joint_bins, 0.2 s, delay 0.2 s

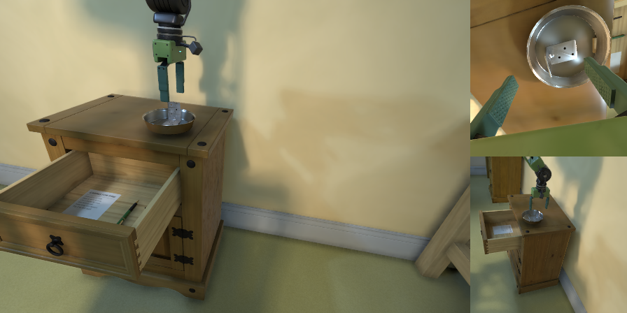R joints 4 45 93 0 41 86, 921 -66 771, 0 0 -100, -100 0 0, 102. Torso joints 496. Base. Camera 278 -343 944, 87 10 -48, 16 -98 8

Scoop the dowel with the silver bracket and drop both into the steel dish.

128 124 126 128 134 128 255 128 128 128 128
